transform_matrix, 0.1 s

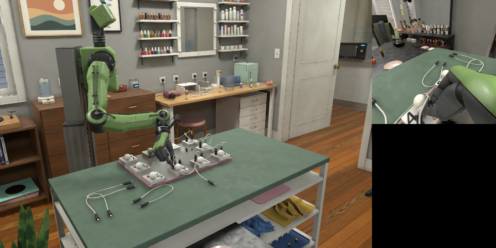R 383 -572 894, 43 -39 -81, -65 -76 2, 0, tips 15 36 125, 17 57 126, 7 45 63, -10 43 56. Base. Camera 304 -1720 1415, 12 95 -29, 99 -13 -2
matrix: 0.628 -0.648 0.431 0.383 -0.518 -0.762 -0.390 -0.572 0.581 0.022 -0.813 0.894; gripper: 0.000; thumb: 0.015 0.036 0.125; index: 0.017 0.057 0.126; middle: 0.007 0.045 0.063; ring: -0.010 0.043 0.056
base: 0.000 0.000 0.000

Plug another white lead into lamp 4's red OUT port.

matrix: 0.629 -0.649 0.429 0.382 -0.519 -0.761 -0.390 -0.573 0.579 0.023 -0.815 0.893; gripper: 0.001; thumb: 0.016 0.051 0.120; index: 0.019 0.042 0.120; ring: -0.010 0.042 0.057
